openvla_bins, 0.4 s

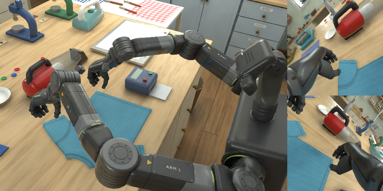R -187 -46 1083, -7 75 66, -92 -31 25, 28, tips 15 26 124, 21 68 125, 4 68 125, -12 69 122, -27 71 109. L -337 63 938, -7 75 65, 91 31 -26, 32, tips 15 -24 124, 21 -70 125, 4 -71 125, -12 -70 122, -27 -73 109. Camera 1649, 7 -75 -66

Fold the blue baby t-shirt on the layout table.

121 144 142 128 128 128 74 128 128 128 128 128 128 128 128 128 128 128 128 128 128 128 122 140 149 129 127 126 85 128 128 128 128 128 128 128 128 128 128 128 128 128 128 128
